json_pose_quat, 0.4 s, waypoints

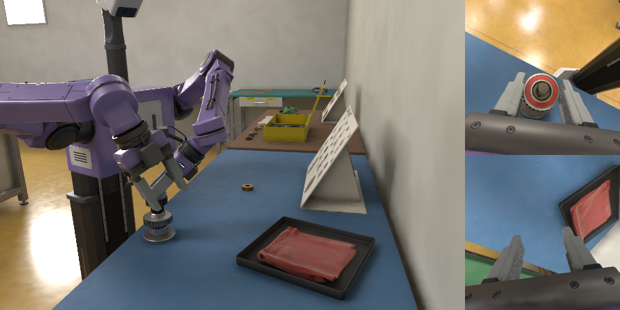R 530 -294 198, 25 32 -91, 24 89 39, 58. L 363 -174 135, -56 -43 -71, -62 79 0, 50. Base. Camera 1025 -782 466, -55 79 -27, 83 56 -2
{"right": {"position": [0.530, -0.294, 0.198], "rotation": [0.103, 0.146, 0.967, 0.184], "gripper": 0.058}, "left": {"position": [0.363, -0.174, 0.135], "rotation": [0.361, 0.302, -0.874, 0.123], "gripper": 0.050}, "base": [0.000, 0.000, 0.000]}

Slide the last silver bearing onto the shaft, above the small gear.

{"right": {"position": [0.529, -0.294, 0.198]}, "left": {"position": [0.363, -0.173, 0.134], "rotation": [0.360, 0.302, -0.874, 0.121], "gripper": 0.076}}
